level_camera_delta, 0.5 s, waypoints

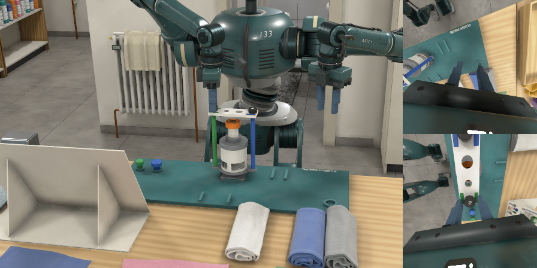R 9 644 1674, 0 100 -1, -7 -1 -100, 34. L 326 630 1589, 0 100 0, 72 0 -70, 34. Base. Camera 886, -2 40 92, 100 4 0

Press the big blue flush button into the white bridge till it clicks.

R485478503500500500500 L500499500 B499500500
